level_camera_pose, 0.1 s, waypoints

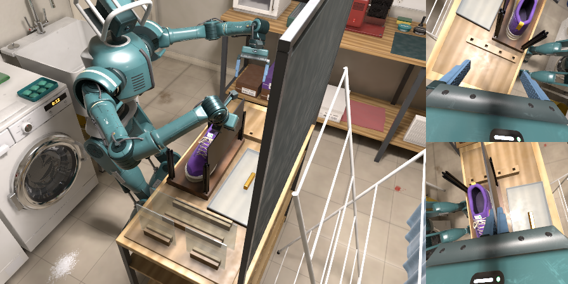R 70 790 917, 26 81 53, 90 0 -44, 4. L 180 778 1236, -15 86 -48, -96 -1 28, 110. Base. Camera 1028, 2 69 73, 100 -2 0
R517697479526581553590500456004 L545694559485586452404499528110 B500500500

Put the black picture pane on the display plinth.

R517710479526581552590500455000
